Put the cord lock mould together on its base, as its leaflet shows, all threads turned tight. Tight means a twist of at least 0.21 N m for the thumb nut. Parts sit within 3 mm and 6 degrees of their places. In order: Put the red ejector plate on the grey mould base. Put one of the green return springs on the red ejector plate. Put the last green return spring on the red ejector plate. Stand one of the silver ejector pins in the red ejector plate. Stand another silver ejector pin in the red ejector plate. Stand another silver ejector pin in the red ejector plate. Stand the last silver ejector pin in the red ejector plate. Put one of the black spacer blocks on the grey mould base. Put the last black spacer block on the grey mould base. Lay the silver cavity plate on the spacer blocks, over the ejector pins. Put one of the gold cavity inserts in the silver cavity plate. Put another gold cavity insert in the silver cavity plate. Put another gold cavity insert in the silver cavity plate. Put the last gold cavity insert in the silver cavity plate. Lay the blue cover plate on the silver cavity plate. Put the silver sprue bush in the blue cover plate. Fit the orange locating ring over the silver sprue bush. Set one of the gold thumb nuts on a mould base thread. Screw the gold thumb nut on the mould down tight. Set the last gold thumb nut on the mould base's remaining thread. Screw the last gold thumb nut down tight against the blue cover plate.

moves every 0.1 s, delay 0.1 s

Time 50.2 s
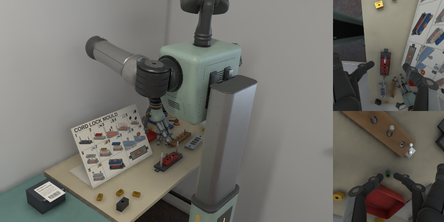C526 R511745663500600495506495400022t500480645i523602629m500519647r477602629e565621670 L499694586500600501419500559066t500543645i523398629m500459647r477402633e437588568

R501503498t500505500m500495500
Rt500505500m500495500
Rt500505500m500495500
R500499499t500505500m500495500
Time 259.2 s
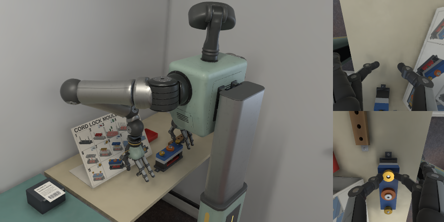C526 R533725626499600500579501439022t500479645i523578645m500519646r477581644e572621678 L478729558499600500420499560042t500530645i523398629m500471647r477400631e422621528

R501498498500557500500t500504499m500495499e502504499
R501499498500549500500t500501500m500501500
R501499498500510500500t500500499m500501500
R501499499500467500500t500500499m500501500
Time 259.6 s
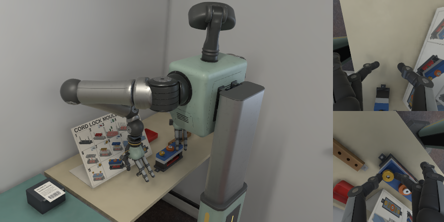C526 R533725626499600500519500402024t500477645i523578645m500519647r477581644e574623678 L478729558499600500420499560042t500530645i523398629m500471647r477400631e422621528

R501499499500447500500t500500499m500501500e494492500
R500499499500443500500t500498500m500503500
R500499499501443500500t500497500m500504500
R501500499500444500500t500497500
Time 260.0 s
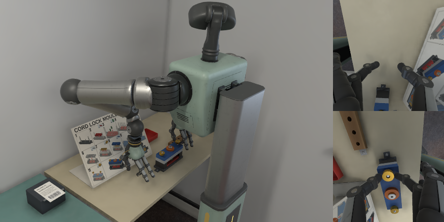C526 R533725626499600500582501442028t500476645i523578645m500521647r477581644e573621678 L478729558499600500420499560042t500530645i523398629m500471647r477400631e422621528

R501499499500443500500t500498500i500508496r500507496
R500499500500444500500i500514492m500502500r500513492e495492501
R500499500500444500500i500518488m500501500r500517489
R501499499500444500500i500516489
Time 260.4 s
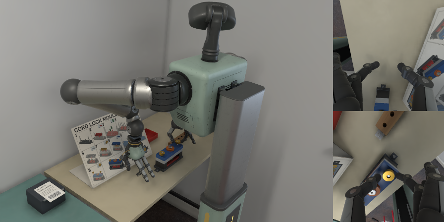C526 R533725626500600501594500535034t500474645i523590639m500525647r477592638e570619678 L478729558499600500420499560042t500530645i523398629m500471647r477400631e422621528

R501499499500444501500i500511492r500510492
R501500499500444501500t500501500i500507494m500498500r500506495e496492500
R501500499500444500500t500505500m500495500r500504496
R500499499500444500500m500495500
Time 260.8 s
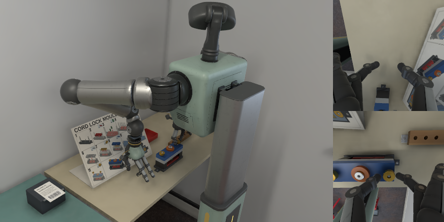C526 R533725626499600500536500593031t500475645i523600632m500523647r477601631e569616678 L478729558499600500420499560042t500530645i523398629m500471647r477400631e422621528

R500499499500443500500t500505500m500495500
R500499499500452500500t500505500m500499499
R501499499500491500500t500501500m500496499
R501499499500533500500t500504499i500503497m500490497r500502498e501501500
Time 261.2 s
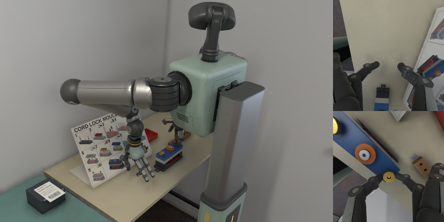C526 R533725626499600500481500598025t500479645i523598633m500522647r477599633e568615678 L478729558499600500420499560042t500530645i523398629m500471647r477400631e422621528

R501500499500553500500t500508497i500499500m500482494r500499501
R501500499500557500500t500511495i500497503m500479492r500496503
R501499499500556500500i500496503r500495504
R501499498500557500500t500512496i500496503r500494504e502504500
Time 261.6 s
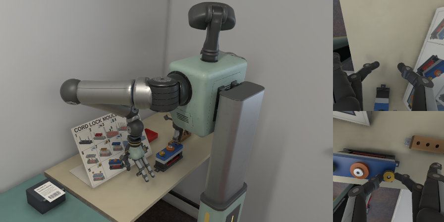C526 R533725626499600500551500586022t500480644i523594636m500520646r477596635e569616678 L478729558499600500420499560042t500530645i523398629m500471647r477400631e422621528

R501499498500556500500i500496503r500494504
R501499498500556500500i500495503
R501499498500556500500i500497502r500494504
R501499498500557500500
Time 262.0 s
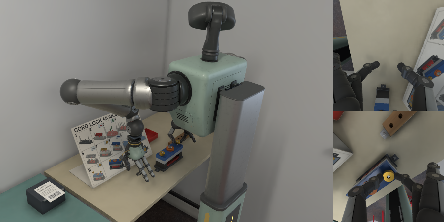C526 R533725626499600500600501509022t500480644i523588640m500519646r477589640e572620678 L478729558499600500420499560042t500530645i523398629m500471647r477400631e422621528

R501499498500558500500i500497502r500495503e502503500
R501499498500556500500i500498501r500498501
R500499497500556500500
R500499497500556500500t500510497m500486495r500499500
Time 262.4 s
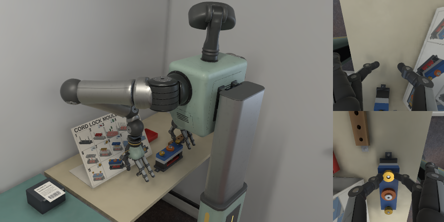C526 R533725626499600501572501431022t500479645i523586641m500519646r477584642e573622678 L478729558499600500420499560042t500530645i523398629m500471647r477400631e422621528

R500499498500558500500t500503499m500495499r500501500e502504500
R500499498500550500500t500500499i500501500m500501500
R500499498500510500500t500499500
R500500498500467500500m500501500r500499500
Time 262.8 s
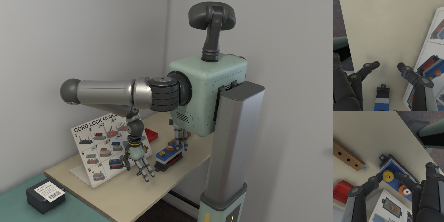C526 R533725626499600500524501403025t500477645i523588641m500520647r477586642e574624678 L478729558499600500420499560042t500530645i523398629m500471647r477400631e422621528

R501500499500447500500t500500499m500501500r500500499e495495499
R501499499500444500500t500498500m500503500r500499500
R500499499500442500500t500497500m500504500
R500499499500443500500t500496500e495494500
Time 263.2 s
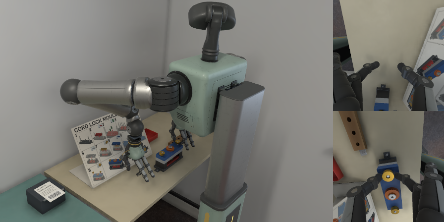C526 R533725626499600500582501442028t500476645i523588641m500522647r477585642e573622678 L478729558499600500420499560042t500530645i523398629m500471647r477400631e422621528

R501499499500444500500t500498500i500503498r500503498
R501499499500443500500i500509494r500510493
R500500499500443500500i500509493m500501500r500513491e495493501
R501500499500444500500i500506496r500513491
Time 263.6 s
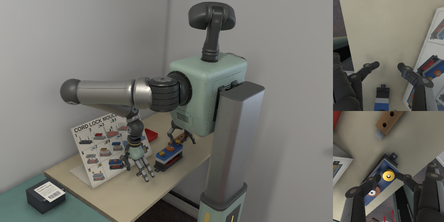C526 R533726626500600500594500534033t500474645i523593637m500524647r477592637e571619678 L478729558499600500420499560042t500530645i523398629m500471647r477400631e422621528

R500499500500444501500i500504497r500509493
R501499500500444500500t500502500i500509492m500498500r500506495
R501499499500443500500t500505500m500495500e494493499
R500499499500444500500m500495500
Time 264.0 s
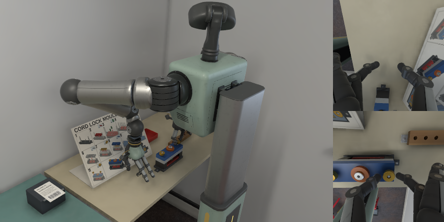C526 R533726626499600500545500589032t500474645i523598634m500524647r477599632e570617678 L478729558499600500420499560042t500530645i523398629m500471647r477400631e422621528

R500499499500444500500t500505500m500495500
R501499499500447500500t500505500m500499500e496492501
R501499499500467500500t500502499i500504496m500494498
Rt500506497i500502498m500487495r500499500
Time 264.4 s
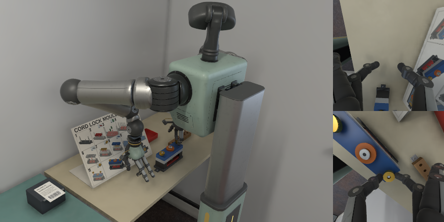C526 R533725626499600500469499595025t500479645i523598633m500521647r477600632e567614678 L478729558499600500420499560042t500530645i523398629m500471647r477400631e422621528

Rt500511496i500498501m500480492r500496503
Rt500511496i500496503r500494505
R501499499500504500500t500511496i500495503m500481493r500495504
R501499499500523500500i500497502r500497502
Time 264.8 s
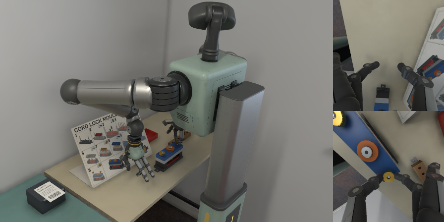C526 R533726626499600500466499594022t500480644i523592638m500519646r477593637e567614678 L478729558499600500420499560042t500530645i523398629m500471647r477400631e422621528

R501499499500545500500i500499501r500497502
R501500499500555500500t500511496
R501500499500556500500i500502499r500497502e504506500
R501499498500556500500
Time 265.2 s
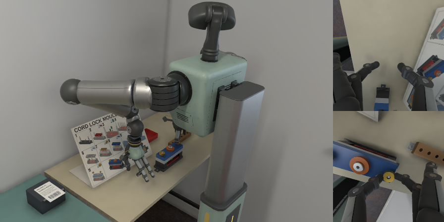C526 R533726626499600500531500595022t500480644i523589640m500519646r477590639e569616678 L478729558499600500420499560042t500530645i523398629m500471647r477400631e422621528

R501499498500557500500
R501499498500557500500e503504500
R501499498501557500500
R501500498501556500500
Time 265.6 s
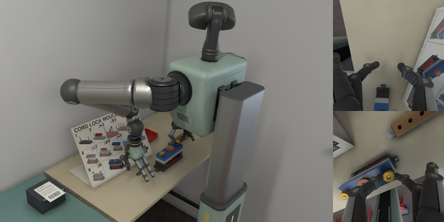C526 R533726626499600501596500529022t500480644i523589640m500519646r477588641e571619678 L478729558499600500420499560042t500530645i523398629m500471647r477400631e422621528

R501499498500557500500
R501499498500557500500e503505500
R501500498500556500500
R500499498500557500500
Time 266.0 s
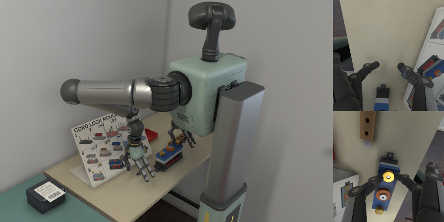C526 R533726626499600501584501446022t500480644i523589640m500519646r477588641e573622678 L478729558499600500420499560042t500530645i523398629m500471647r477400631e422621528

R500499498500556500500t500509497m500486495r500499500e502503500
R500500498500556500500t500503499m500495499r500499500
R500499498500549500500t500499500m500501500r500501500
R500499498500510500500
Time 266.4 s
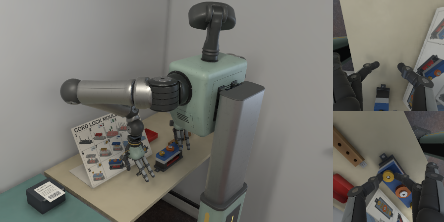C526 R533726626500600500528500404023t500479644i523589640m500519646r477586641e574623678 L478729558499600500420499560042t500530645i523398629m500471647r477400631e422621528

R500500498500467500500m500501500e495496500
R500500499500447500500t500500499m500501500
R500499499500443501500t500498500m500503500
R501499499500443500500m500504500e495494500
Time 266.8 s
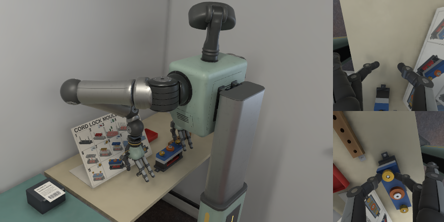C526 R533726626499600500575501434027t500477644i523589640m500521646r477588641e573622678 L478729558499600500420499560042t500530645i523398629m500471647r477400631e422621528

R501499499500444500500t500497500m500503500
R500499499500444500500t500499500i500501499r500501500
R501499500500443501500t500499500i500507495m500501500r500507495e497494499
R501499500500443501500t500499500i500510492r500510492
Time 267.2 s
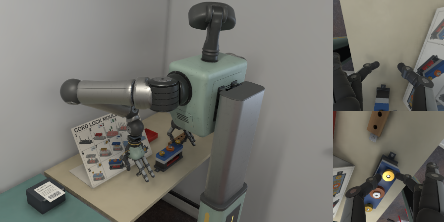C526 R533726626500600500600500503032t500475644i523589640m500524646r477589640e572621678 L478729558499600500420499560042t500530645i523398629m500471647r477400631e422621528

R501500499500443500500m500501500r500509493
R500500499500444500500i500507494e494494499
R500499499500444500500t500501500i500507494m500499500r500509492
R500499499500444500500t500504500m500495500
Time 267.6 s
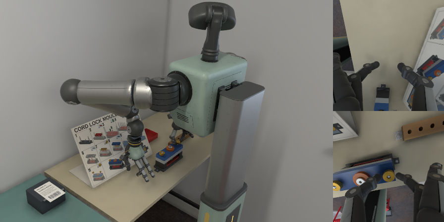C526 R533726626499600500563500577033t500474644i523597634m500525646r477596635e570618678 L478729558499600500420499560042t500530645i523398629m500471647r477400631e422621528

R501499499500443500500
R501499500500443500500t500504500m500495500e495492500
R501499499500452501500t500504500m500501500
R501499499500491500500t500504501m500501500
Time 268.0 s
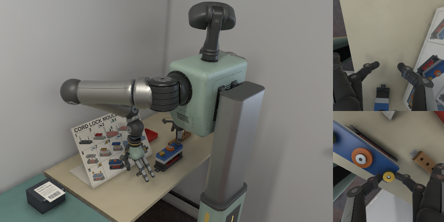C526 R533726626499600500485499599026t500478644i523600631m500521647r477598633e568615678 L478729558499600500420499560042t500530645i523398629m500471647r477400631e422621528

R501500499500533500500t500499500m500498499
R500500499500553500500t500503498i500501499m500490497r500504497e503504501
R500500499500557500500t500508497i500498502m500483495r500501499
R500499499500557500500t500512496i500495504m500480493r500497503
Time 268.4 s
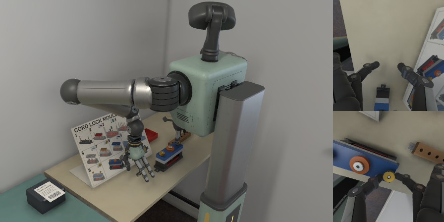C526 R533726626499600500530500595024t500479644i523600632m500520646r477599632e569616678 L478729558499600500420499560042t500530645i523398629m500471647r477400631e422621528

R501499498500557500500i500493505r500493505
R501499498500557500500t500511496i500493505m500481493r500494505e503506499
R501499498500557500500i500493505r500493505
R501499498500557500500i500493504r500493504
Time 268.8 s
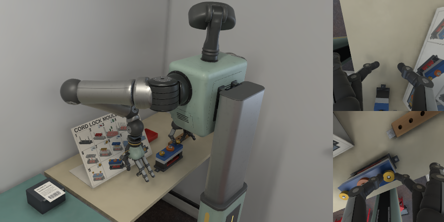C526 R533726626499600500596501529022t500480644i523592638m500519646r477593637e572619678 L478729558499600500420499560042t500530645i523398629m500471647r477400631e422621528

R501499498500557500500i500493504r500495503e502505499
R501499498500556500500i500495503r500495503
R501499498500556500500i500494503r500493504
R501499498500557500500e501503499
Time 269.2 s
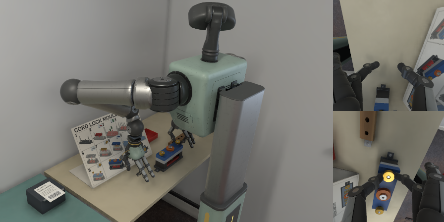C526 R533726626499600500585501448022t500480644i523584642m500519646r477585642e573622678 L478729558499600500420499560042t500530645i523398629m500471647r477400631e422621528

R500499498500557500500t500509497i500497501m500486495r500498501
R500500498500557500500t500503499i500502499m500496499r500503499
R500499498500549500500t500501500i500504498m500501500r500504498
R500499498500510500500t500499500r500503498
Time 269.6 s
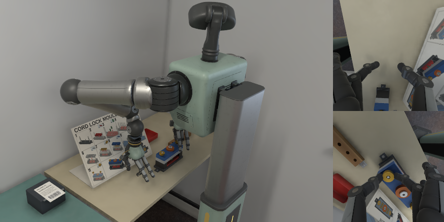C526 R533726626499600500528501404023t500478644i523582643m500519646r477585642e574623678 L478729558499600500420499560042t500530645i523398629m500471647r477400631e422621528

R500500498500467500500m500501500e496496500
R501500499500447500500m500501500
R500499499500444500500t500498500m500504500
R501499499500443500500e495494500
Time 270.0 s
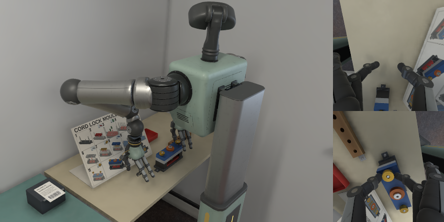C526 R533726626499600500568501427026t500477645i523585642m500521646r477586641e574623678 L478729558499600500420499560042t500530645i523398629m500471647r477400631e422621528

R501499499500444500500t500497499
R501499499500444500500t500499500i500502499r500502499
R500499500500444500500t500499500i500510494m500501500r500509494
R500499500500444500500i500513491r500512492e495493500
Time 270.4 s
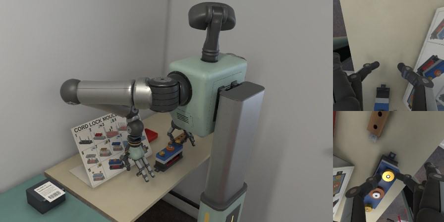C526 R533726626499600500599500514032t500474645i523588640m500524646r477589640e572620678 L478729558499600500420499560042t500530645i523398629m500471647r477400631e422621528

R501500499500444501500t500499500i500512491r500511492
R501500499500443501500i500509493r500508493
R501499499501444500500t500501500i500507495m500499500r500505495e493493500
R500499499500444500500t500504500m500496500
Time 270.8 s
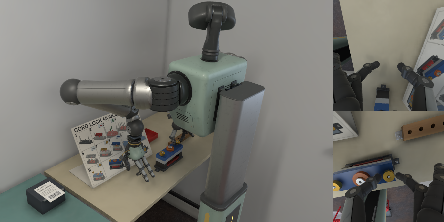C526 R533726626499600500563500578033t500474645i523600631m500524646r477599632e571619678 L478729558499600500420499560042t500530645i523398629m500471647r477400631e422621528

R500499499500444500500
R501499499500444500500t500504500m500496500e496494500
R501499499500447500500t500504500m500501500
R501499499500468500500t500504500m500501500
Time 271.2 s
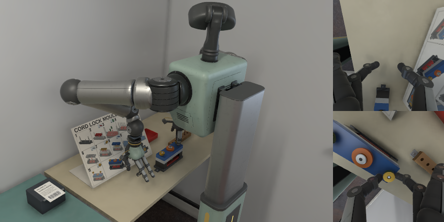C526 R533726626499600500475499597026t500478645i523601631m500522647r477598633e568615678 L478729558499600500420499560042t500530645i523398629m500471647r477400631e422621528

Rt500501500m500496499
R501500499500499500500t500505498i500499501m500488496r500502498
Rt500510496i500496503m500481493r500499501
R501499500500504500500t500511496i500493506m500481493r500496503
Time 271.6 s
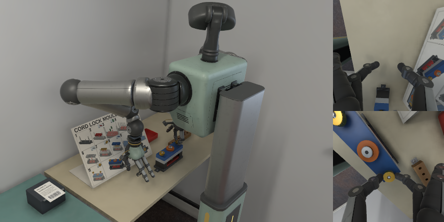C526 R533726626499600500465499594024t500480644i523600631m500521646r477597634e568615678 L478729558499600500420499560042t500530645i523398629m500471647r477400631e422621528

R501499499500524500500t500511496i500493505m500481494r500495504e501501500
R501499499500545500500i500494505m500482494r500495504
R501499499500554500500i500493505r500494504
R501499499500556500500i500493504r500496502e503504500
